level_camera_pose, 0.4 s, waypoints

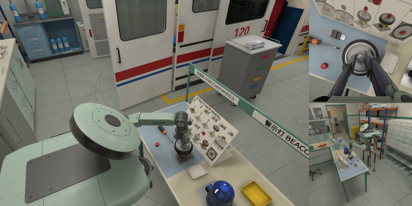R 181 961 809, 17 97 18, 73 0 -68, 25. Base. Camera 1102, -1 62 78, 100 1 0
R545740452517597518573500432025 B500500500

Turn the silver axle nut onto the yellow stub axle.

R545741452500600500573500432025
